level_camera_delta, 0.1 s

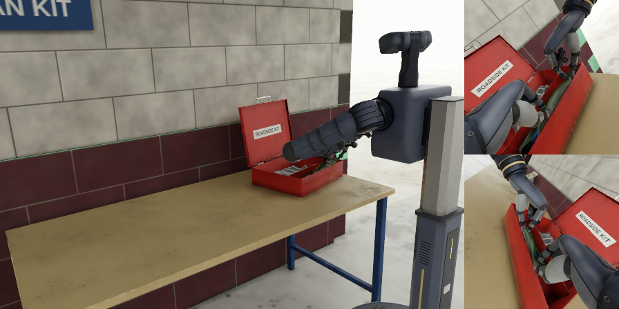R 547 560 1967, -29 96 -4, -95 -29 -12, 0, tips 18 40 123, 18 56 124, 7 45 62, -10 43 56, -22 42 51. L 463 561 1888, -6 92 38, 14 39 -91, 0, tips 16 -38 125, 17 -52 126, 7 -45 62, -10 -43 56, -22 -41 51. Base. Camera 697, -1 25 97, 100 4 0

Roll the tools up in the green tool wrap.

R500500500t499514494i501486494m500500500r500500500l500500500 L500501499500486499501t501484494i502517493m500500500r499500500l501501501 B500500500
